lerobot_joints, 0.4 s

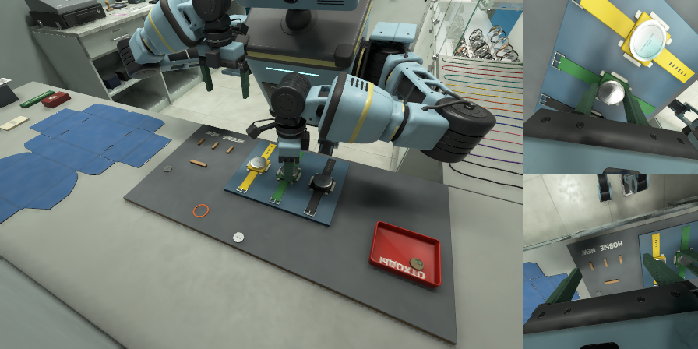R joints 128 31 -57 126 -63 115 -78, 342 -129 180, 0 0 -100, 0 100 0, 110. L joints 123 31 -81 114 -86 99 13, 443 102 46, 0 0 -100, -94 -34 0, 46. Torso joints 326. Base. Camera 869 262 493, -61 -35 -71, -45 89 -5
{"right_j1.pos": 128.2, "right_j2.pos": 30.9, "right_j3.pos": -57.2, "right_j4.pos": 125.5, "right_j5.pos": -63.2, "right_j6.pos": 115.1, "right_j7.pos": -77.8, "right_grip.pos": 100, "left_j1.pos": 123.0, "left_j2.pos": 31.3, "left_j3.pos": -80.7, "left_j4.pos": 114.1, "left_j5.pos": -85.5, "left_j6.pos": 98.7, "left_j7.pos": 13.2, "left_grip.pos": 42, "t1.pos": 326.5, "forward.pos": 0.0, "left.pos": 0.0, "turn_left.pos": 0.0}

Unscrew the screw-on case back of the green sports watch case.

{"right_j1.pos": 128.1, "right_j2.pos": 31.0, "right_j3.pos": -57.2, "right_j4.pos": 125.6, "right_j5.pos": -63.3, "right_j6.pos": 115.1, "right_j7.pos": -77.9, "right_grip.pos": 100, "left_j1.pos": 124.3, "left_j2.pos": 31.6, "left_j3.pos": -82.4, "left_j4.pos": 114.0, "left_j5.pos": -84.8, "left_j6.pos": 97.1, "left_j7.pos": 64.1, "left_grip.pos": 33, "t1.pos": 327.4, "forward.pos": -0.2, "left.pos": -0.2, "turn_left.pos": 0.0}
